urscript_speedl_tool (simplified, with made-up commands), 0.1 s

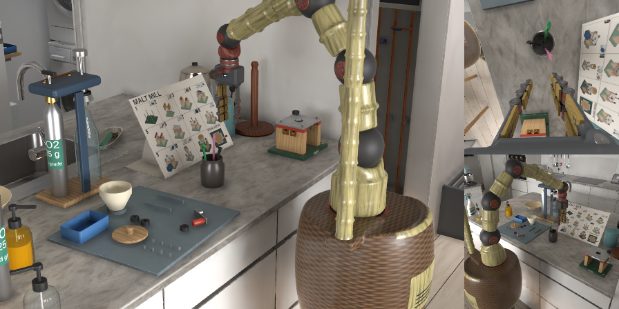R -8 766 2316, 0 100 1, -80 0 60, 41. Base. Camera 990, 0 36 93, 100 0 0

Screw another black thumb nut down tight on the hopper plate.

speedl(in_tool([0.290, 0.047, 0.003, 0.02, -0.01, -1.08]), a=5)
rq_move(176)
set_base([0.000, 0.000, 0.00])
